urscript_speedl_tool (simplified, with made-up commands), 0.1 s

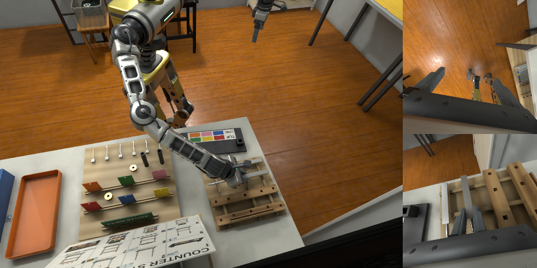R 198 852 381, 65 75 16, 24 0 -97, 15. L 296 645 1046, 0 100 0, -41 0 -91, 110. Base. Camera 898, 2 83 56, 100 -3 0

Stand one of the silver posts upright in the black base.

right: speedl(in_tool([0.045, -0.011, -0.036, -0.06, -0.03, -0.58]), a=5)
right: rq_move(255)
left: speedl(in_tool([0.000, 0.000, 0.000, 0.00, 0.00, 0.00]), a=5)
left: rq_move(0)
set_base([0.000, 0.000, 0.00])
